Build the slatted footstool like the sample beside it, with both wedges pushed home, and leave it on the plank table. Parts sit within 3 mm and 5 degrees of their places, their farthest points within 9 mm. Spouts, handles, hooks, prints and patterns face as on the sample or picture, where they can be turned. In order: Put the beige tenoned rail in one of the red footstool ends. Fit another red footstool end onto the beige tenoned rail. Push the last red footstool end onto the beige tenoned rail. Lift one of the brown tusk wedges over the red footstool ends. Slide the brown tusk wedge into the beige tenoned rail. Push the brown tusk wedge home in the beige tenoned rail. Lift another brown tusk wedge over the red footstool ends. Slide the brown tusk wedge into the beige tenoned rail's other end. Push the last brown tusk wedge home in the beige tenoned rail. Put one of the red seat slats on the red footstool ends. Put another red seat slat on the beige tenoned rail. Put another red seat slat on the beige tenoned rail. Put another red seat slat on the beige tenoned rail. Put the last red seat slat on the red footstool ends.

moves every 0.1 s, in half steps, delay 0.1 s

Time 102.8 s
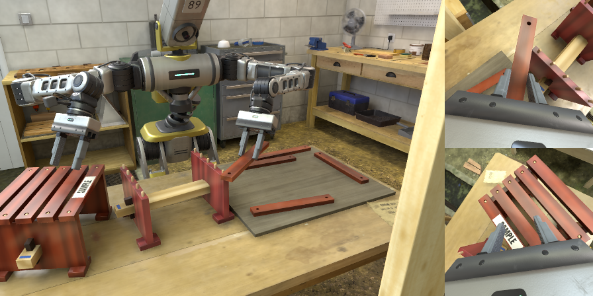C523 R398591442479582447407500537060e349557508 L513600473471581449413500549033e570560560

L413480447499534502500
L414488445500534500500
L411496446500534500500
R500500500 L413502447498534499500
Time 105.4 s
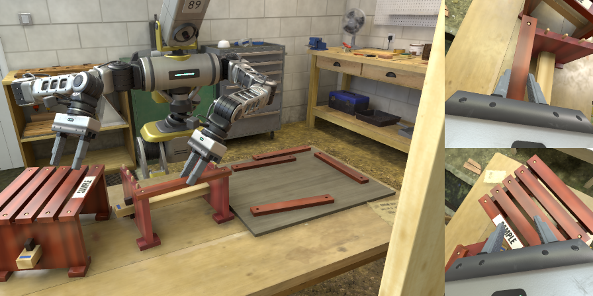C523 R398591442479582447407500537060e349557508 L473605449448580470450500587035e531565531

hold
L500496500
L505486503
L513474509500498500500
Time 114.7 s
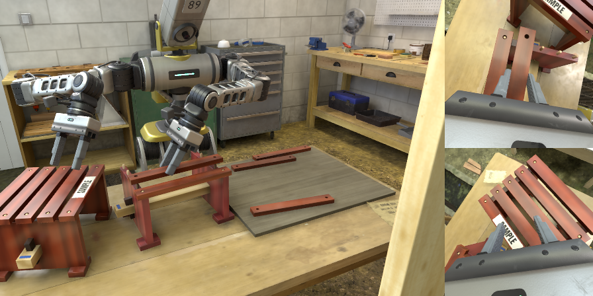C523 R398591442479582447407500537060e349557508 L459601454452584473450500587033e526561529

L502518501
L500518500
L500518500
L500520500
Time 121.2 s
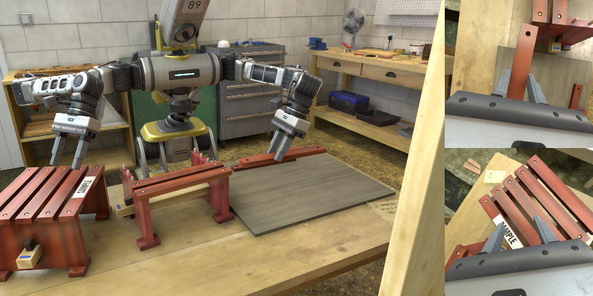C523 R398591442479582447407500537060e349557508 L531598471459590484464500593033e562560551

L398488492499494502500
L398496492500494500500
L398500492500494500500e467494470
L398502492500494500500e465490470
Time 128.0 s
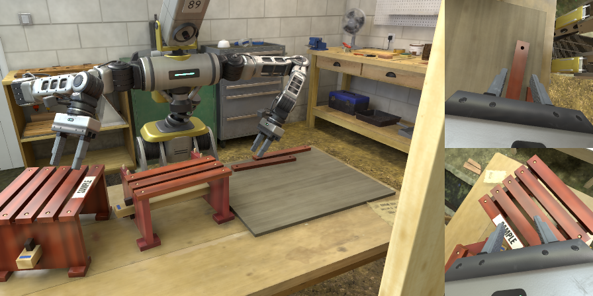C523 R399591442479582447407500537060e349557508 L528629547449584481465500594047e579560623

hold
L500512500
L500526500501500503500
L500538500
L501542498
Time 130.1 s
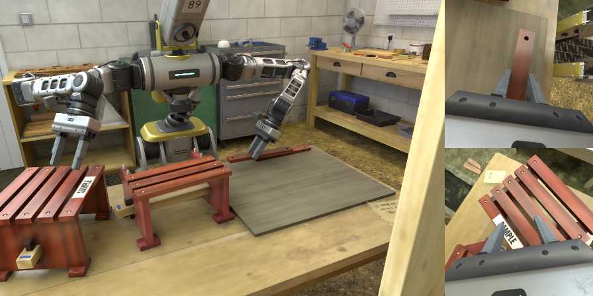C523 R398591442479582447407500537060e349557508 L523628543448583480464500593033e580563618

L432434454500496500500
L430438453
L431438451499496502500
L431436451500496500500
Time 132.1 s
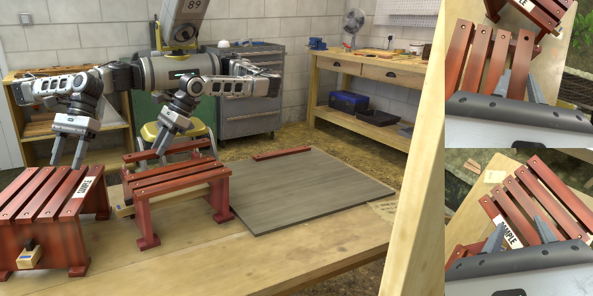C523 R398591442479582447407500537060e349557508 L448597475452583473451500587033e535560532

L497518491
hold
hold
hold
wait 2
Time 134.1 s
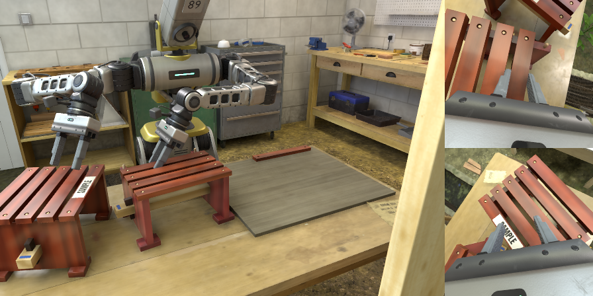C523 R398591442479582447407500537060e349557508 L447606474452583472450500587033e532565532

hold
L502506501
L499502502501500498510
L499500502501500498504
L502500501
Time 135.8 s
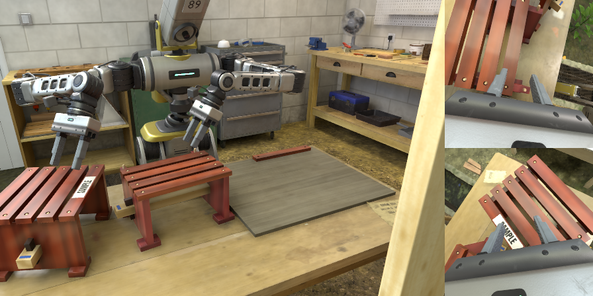C523 R398591442479582447407500537060e349557508 L474597496452583473451500587047e559560547

L578520579
L576524577501504498500
L576526577
L577530576
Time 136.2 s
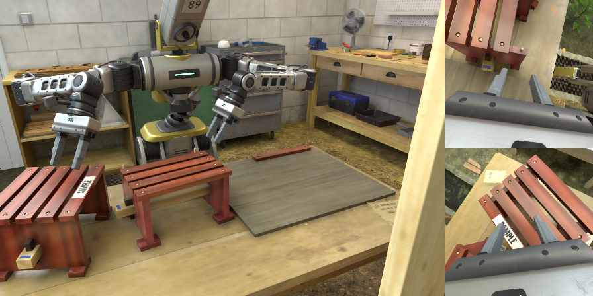C523 R398591442479582447407500537060e349557508 L491601513452584474453501588047e573563567

L576532575502504501500
L576532575
L576530575501502498500
L575530576501502498500
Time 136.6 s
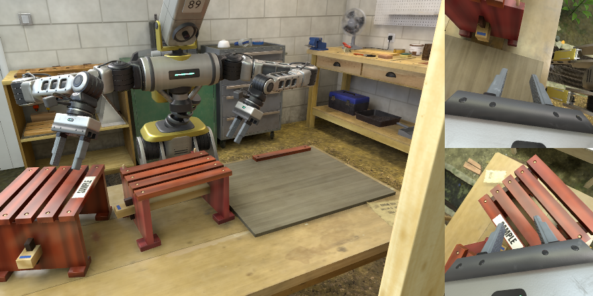C523 R399591442479582447407500537060e349557508 L508608529451583475455500589047e581564595

L576532575501504498500
L576532575
L576530575501502498500
L576530575501504498500
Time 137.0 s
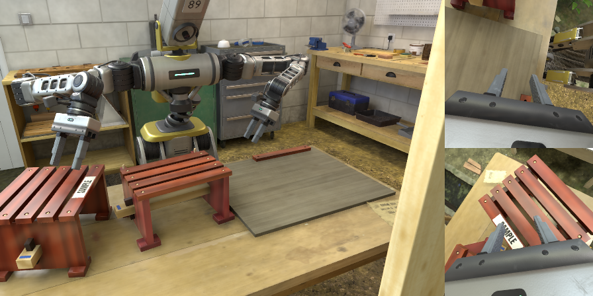C523 R399591442479582447407500537060e349557508 L524615546451584476456501590047e579558622

L576532575e460468581
L574532574e458476568
L568534568500504500500
L559538559
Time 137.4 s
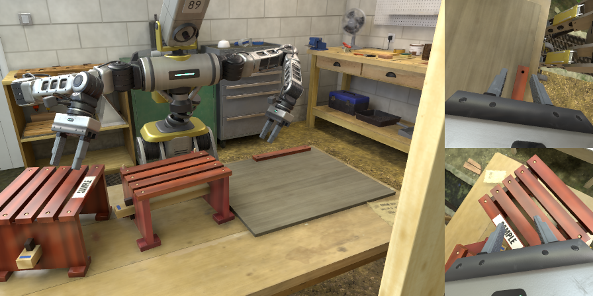C523 R398591442479582447407500537060e349557508 L541621562451584476457501591047e570551642

L539538539501502498500
L520532517
L508520505
hold
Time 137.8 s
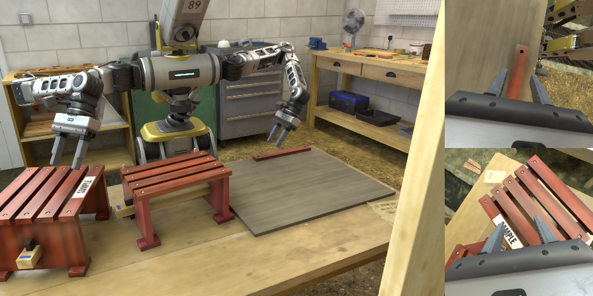C523 R398591442479582447407500537060e349557508 L548629570451584477459500591047e567548645

hold
L498500499
L498502499
L498512499
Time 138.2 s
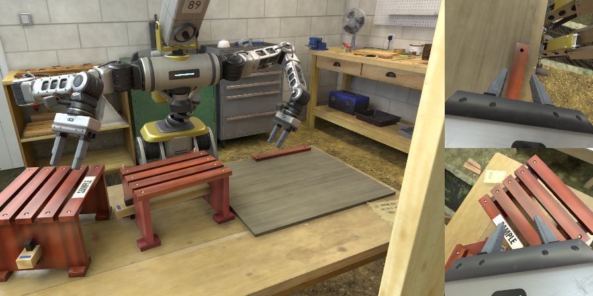C523 R398591442479582447407500537060e349557508 L548629570451584478459500591047e567549645

L499526497
L499536497502500501500
L500540500
L500536500
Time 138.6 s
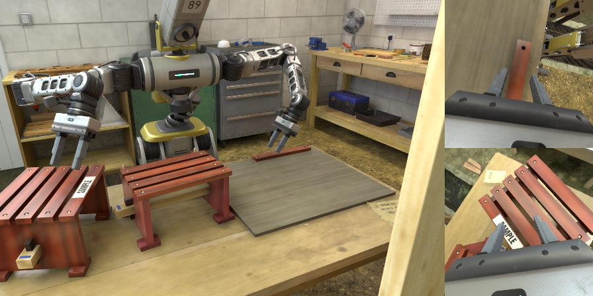C523 R399591442479582447407500537060e349557508 L548635569451584478459499591047e569550642

L500528500
L500516500
hold
hold
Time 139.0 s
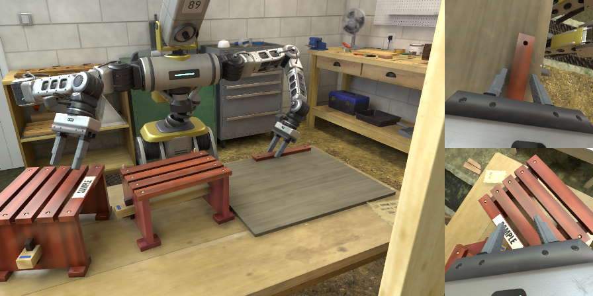C523 R399591442479582447407500537060e349557508 L548640569451584478459499591047e571552639

L500500500500500500460
L500500500500500500460
L500500500500500500465
hold
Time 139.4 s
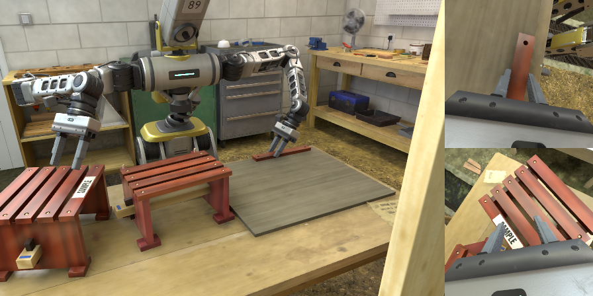C523 R398591442479582447407500537060e349557508 L548640569451584478459500591033e571552639

L500498500
L498484499
L496468495
L481452478
L464442460
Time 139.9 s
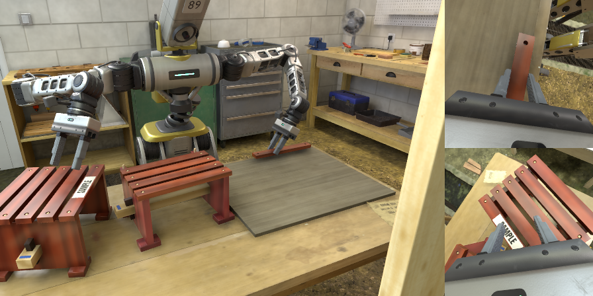C523 R398591442479582447407500537060e349557508 L547636568451584478459500591033e571551641

L447444445500498500500
L440450435
L436452430499498502500
L436452430
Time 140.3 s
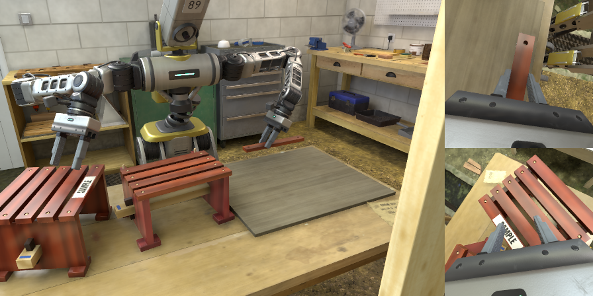C523 R398591442479582447407500537060e349557508 L535624556451584478458500591033e573553636

L436452430500498500500
L436454430500496500500
L434454429e525518402
L436452430
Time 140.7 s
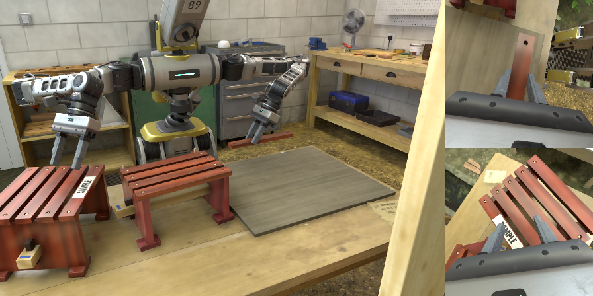C523 R399591442479582447407500537060e349557508 L521613540451584477456500590033e580560620

L436454430500498500500
L433456431500496500500
L432458432
L429462433499498502500
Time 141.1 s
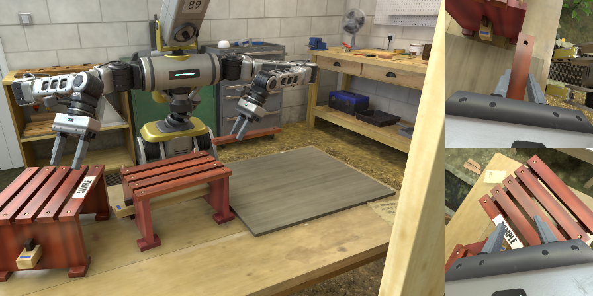C523 R399591442479582447407500537060e349557508 L506603525452584476455500589033e582562594

L423468434499498502500
L420474436e459486390
L416480439500498500500
L415484440498496499500
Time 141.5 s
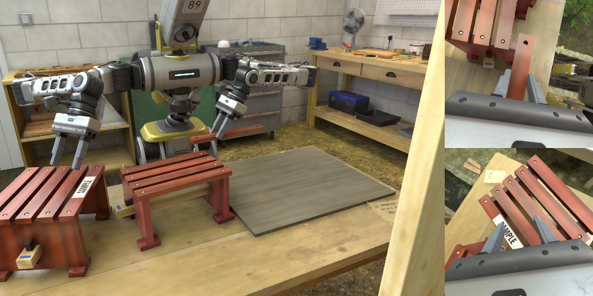C523 R399591442479582447407500537060e349557508 L489597510452584476454499589033e575560569

L411490446
L410496447499498502500
L408500448499498502500
L408502448
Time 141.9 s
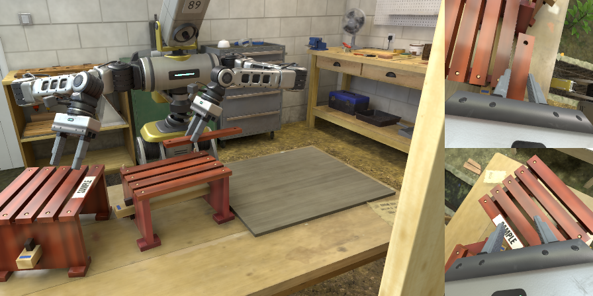C523 R399591442479582447407500537060e349557508 L469595498452584475452499588033e560558549

L408502451500498500500
L410504452500496500500
L416508453
L426512460
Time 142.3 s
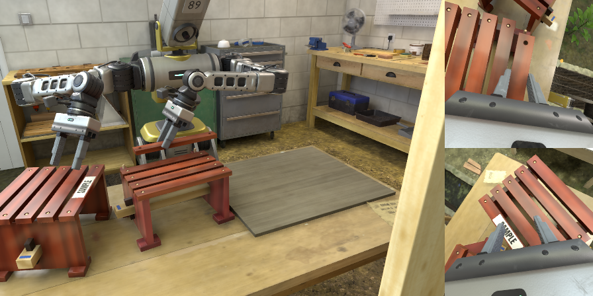C523 R398591442479582447407500537060e349557508 L449596487453584474451499587033e541557535

L451518473
L475522484
L493516493
hold
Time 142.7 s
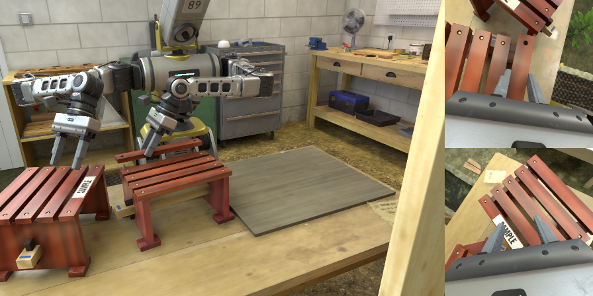C523 R399591442479582447407500537060e349557508 L439600482453584474451499587033e529559530

hold
hold
L503508499500498500500
L503516499
L503518499
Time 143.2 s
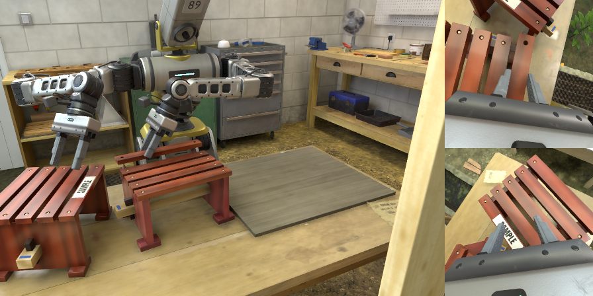C523 R398591442479582447407500537060e349557508 L440601482453584473450500587033e529559530

L501516498
L500516500
L502520501
L502520501
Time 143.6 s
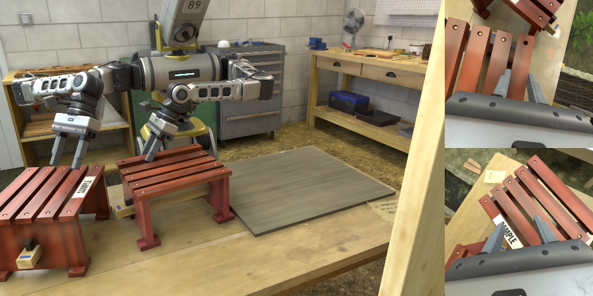C523 R398591442479582447407500537060e349557508 L440604482453584473450500586033e529561530

L502518501
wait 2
L502512501
hold
L502510501
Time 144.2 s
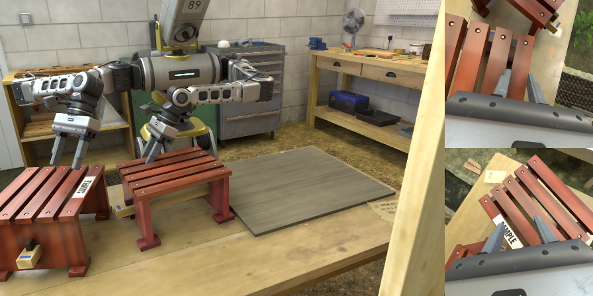C523 R398591442479582447407500537060e349557508 L440606482453584473450500586033e529562530

L502506501
L502502501500500500510
L502500501500500500504
R499498502
R495494508500494500500 L510494506
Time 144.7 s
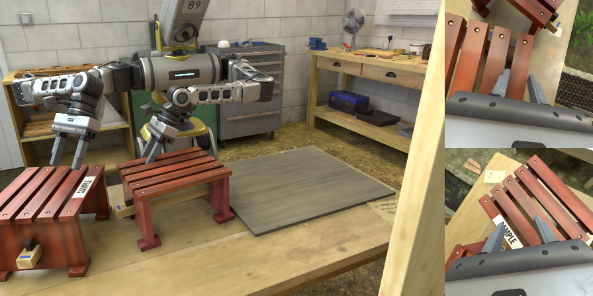C523 R398591442479582447407500537060e349557508 L440606482453584473450500586037e530562530

R488490519500490500500 L522490514e528484508
R483484530500486500500 L532484521e539482513
R479480536500480500500 L538478522e538490515
R477478540500478500500 L531472518e532490513
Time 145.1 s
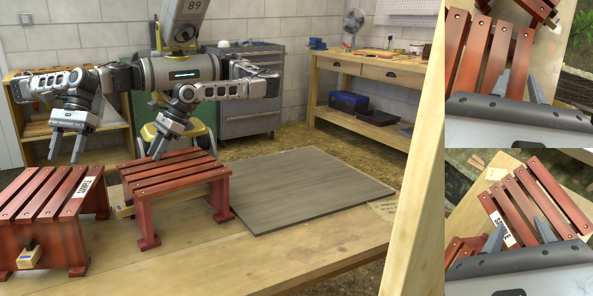C523 R396588447484582445404500529060e345557513 L445603485453584473450500586037e535560532

R477478540500480500500 L521468511500500500540e521482509
R479484532500484500500 L525450513500500500540
R485486524500488500500 L533428519500500500535
R491492513500494500500 L538420522
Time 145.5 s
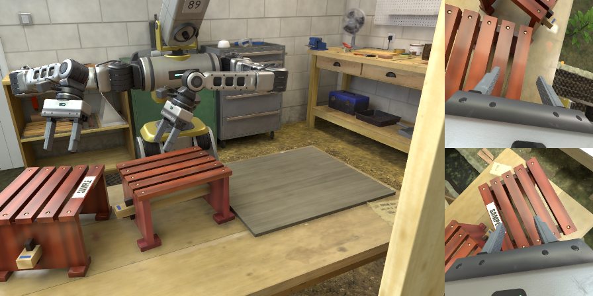C523 R391584455491582443401500515060e338554525 L451594489453584472450500586081e541556535

R498498503 L536424521
L528442516
L519462512
L508482505
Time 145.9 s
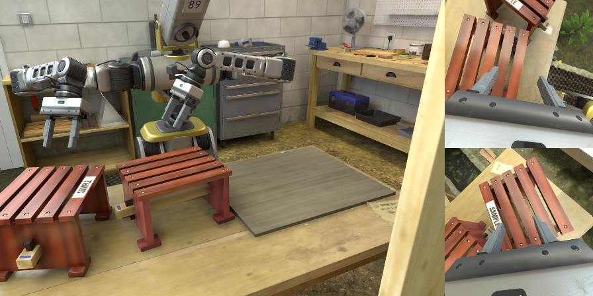C523 R390583456493582443401500513060e337554528 L458579493453584472450500586080e548549539

L502494501
hold
hold
hold
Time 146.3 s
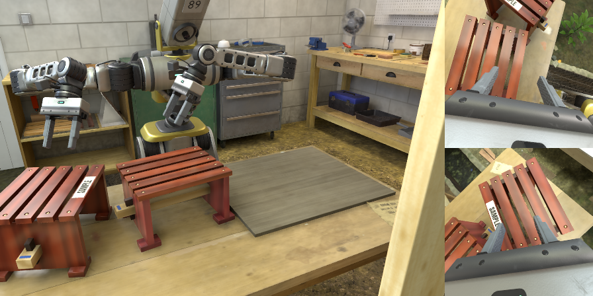C523 R390583456492582443401500513060e337554528 L459577493453584472450500586080e548547539

hold
hold
hold
hold
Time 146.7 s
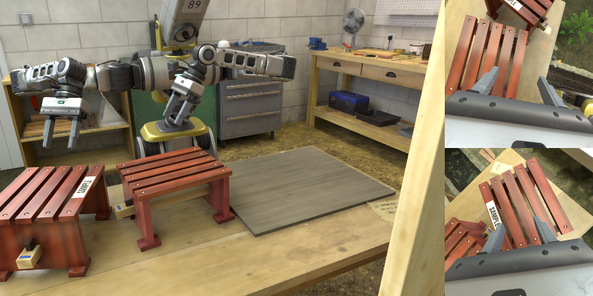C523 R390583456492582443401500513060e337554528 L459578493453584472450500586080e548547539

hold
hold
hold
hold
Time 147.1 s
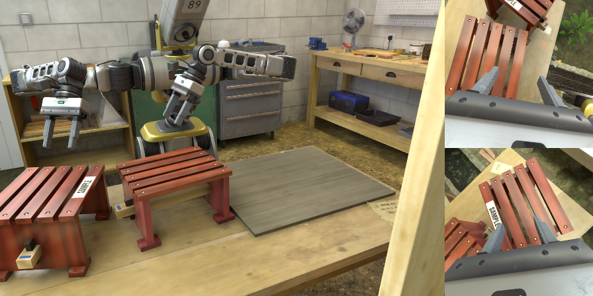C523 R390583456492582443401500513060e337554528 L459578493453584472450500586080e548547539

done
